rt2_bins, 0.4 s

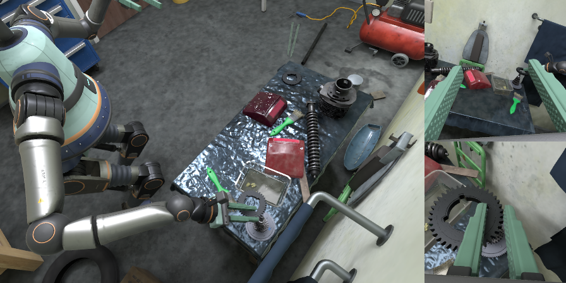R 444 -626 159, 76 -28 -58, -35 -94 0, 20. L 442 82 443, 41 -91 -7, -83 -41 39, 80. Camera 330 -799 905, 13 52 -85, 90 -42 -12

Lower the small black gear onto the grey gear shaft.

0 126 97 125 128 129 118 254 128 128 128 128 128 128 0
